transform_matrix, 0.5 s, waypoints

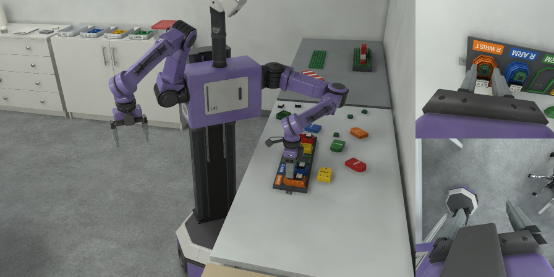R 372 -445 1069, 0 0 -100, 0 -100 0, 94. L 456 147 839, 0 0 -100, -82 58 0, 35. Base. Camera 1707 -543 1778, -84 24 -48, 30 95 -5
right matrix: 1.000 0.001 0.000 0.372 0.001 -1.000 0.000 -0.445 0.000 0.000 -1.000 1.069; gripper: 0.094
left matrix: -0.578 -0.816 0.001 0.456 -0.816 0.578 0.002 0.147 -0.002 0.000 -1.000 0.839; gripper: 0.035
base: 0.000 0.000 0.000

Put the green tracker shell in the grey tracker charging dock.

right matrix: 1.000 0.001 0.001 0.372 0.001 -1.000 0.000 -0.445 0.001 0.000 -1.000 1.069
left matrix: -0.577 -0.816 0.002 0.456 -0.816 0.577 0.002 0.147 -0.003 -0.001 -1.000 0.892
